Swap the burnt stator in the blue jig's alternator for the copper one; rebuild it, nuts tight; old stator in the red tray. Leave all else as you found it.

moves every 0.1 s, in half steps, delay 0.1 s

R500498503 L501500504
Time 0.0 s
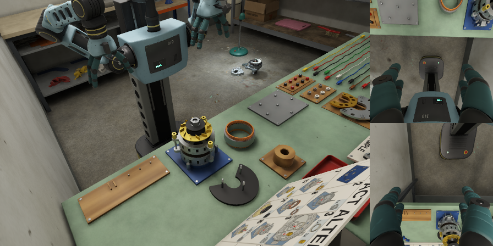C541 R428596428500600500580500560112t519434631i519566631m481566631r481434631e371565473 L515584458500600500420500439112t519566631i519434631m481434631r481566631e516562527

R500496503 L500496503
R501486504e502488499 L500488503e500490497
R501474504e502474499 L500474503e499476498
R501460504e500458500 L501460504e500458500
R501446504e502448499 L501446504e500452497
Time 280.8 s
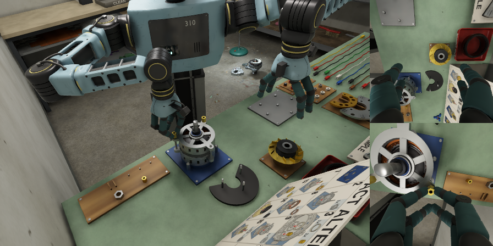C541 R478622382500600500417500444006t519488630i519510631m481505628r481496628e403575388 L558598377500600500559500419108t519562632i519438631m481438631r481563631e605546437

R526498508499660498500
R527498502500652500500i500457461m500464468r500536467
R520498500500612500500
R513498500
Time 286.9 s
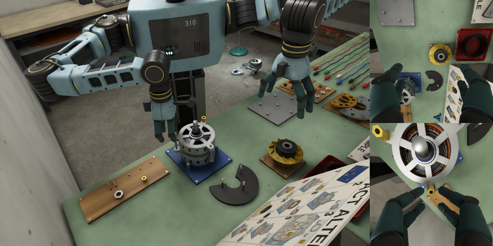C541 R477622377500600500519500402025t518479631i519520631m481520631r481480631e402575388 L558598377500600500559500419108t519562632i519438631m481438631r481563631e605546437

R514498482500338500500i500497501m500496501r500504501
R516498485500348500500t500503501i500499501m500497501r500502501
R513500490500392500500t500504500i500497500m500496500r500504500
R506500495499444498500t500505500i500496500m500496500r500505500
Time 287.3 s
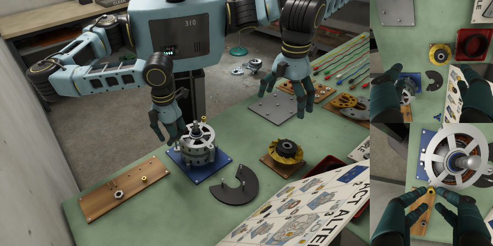C541 R479622374499600501586501450014t519485631i519515631m481513631r481486631e404574387 L558598377500600500559500419108t519562632i519438631m481438631r481563631e605545437

R500498500499484498500t500499500i500496500m500497500
R497498502499510498500i500496500
R490498507500554500500t500515493i500481491m500481490r500519490
R487500513500600500500t500526486i500467479m500468478r500532478e486498505
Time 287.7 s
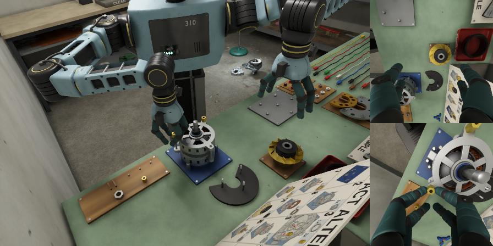C541 R479622373500600500591500459011t519485631i519513631m481509631r481491631e404574387 L558598377500600500559500419108t519562632i519438631m481438631r481563631e605546437

R483500518500636500500t500522489i500472482m500474483r500525483e485498507
R484498522500652500500t500516493i500478488m500481489r500518489e485498507
R489498526500658500500t500519491i500474484m500477486r500522486
R495498526500660500500t500522489i500469480m500474482r500526482
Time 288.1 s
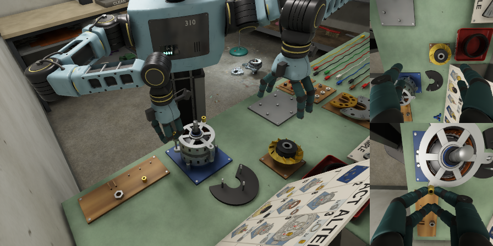C541 R477623376500600500543500410007t519488630i519511630m481505629r481495629e402574388 L558598377500600500559500419108t519562632i519438631m481438631r481563631e605545437

R501498527500660500500t500524487i500466476m500470478r500529478
R505498526500660500500t500527484i500463472m500467474r500532474
R511498524500660500500t500529482i500460468m500465470r500535470
R516498521502662499500r500534471
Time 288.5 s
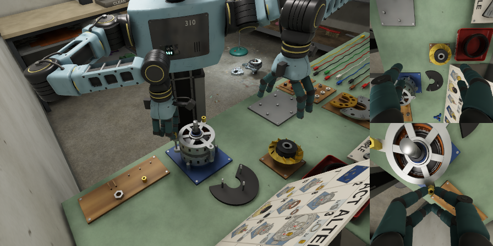C541 R477623380500600500459500409006t519489630i519511630m481505629r481495628e402575388 L558598377500600500559500419108t519562632i519438631m481438631r481563631e605545437

R521498517502662499500t500528483i500461469m500465471
R523498513500662500500
R525498506500660500500
R524498502500652500500e521502491
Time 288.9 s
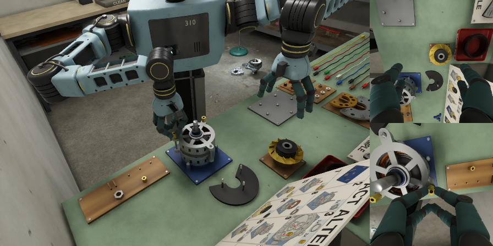C541 R480623382500600500403500474006t519489630i519511630m481505629r481495628e405577387 L558598377500600500559500419108t519562632i519438631m481438631r481563631e605545437

R517498499499612498500e518498494
R510498500499566498500
hold
hold
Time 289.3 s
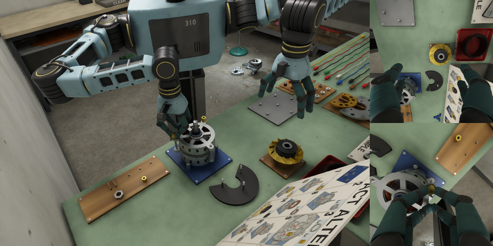C541 R483623382500600500405500532006t519489630i519511630m481505629r481495628e407577386 L558598377500600500559500419108t519562632i519438631m481438631r481563631e605545437

Rt500525485i500463472m500468474r500531475
Rt500520490i500470481m500475483r500525483
R498498501500498500500t500513494i500479489m500483490r500517490
R498498501500496500500t500505498i500492497m500494497r500506497
R497498502500492500500t500499500i500501500m500501500r500499500
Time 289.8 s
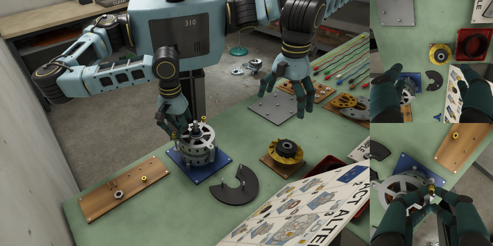C541 R483623382501600500406500534007t519488630i519512630m481505629r481495629e407577386 L558598377500600500559500419108t519562632i519438631m481438631r481563631e605545437

R497498502500488500500t500497500i500503500m500503500r500497500
R494498502500480500500t500495500i500504500m500504500r500496500
R490500503500442500500t500491500i500508500m500511501r500489501
R482500503500400500500t500494501i500506500m500511502r500489502
